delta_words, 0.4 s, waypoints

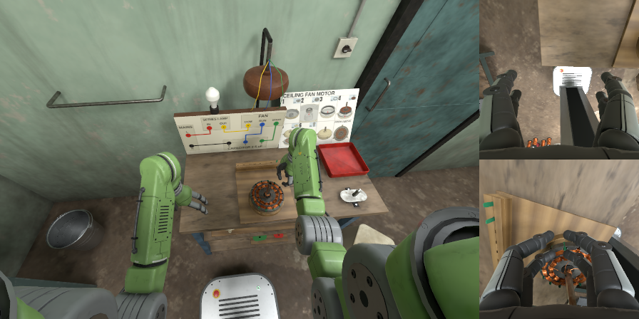R 206 723 430, -4 100 -2, 40 -1 -92, 13, tips 18 -15 146, 18 14 147, -18 14 147, -18 -14 147. L -196 638 255, 0 100 0, 99 0 11, 126, tips 18 74 147, 18 -74 147, -18 -74 147, -18 74 147. Base. Camera 825, 0 80 60, 100 0 0

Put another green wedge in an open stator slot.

R left 29 down 4 away 111 tipaway 1 cw 15 tipright 2 open 1t500500501i500499500m500501501r500499500 L right 0 tipaway 0 B500500500
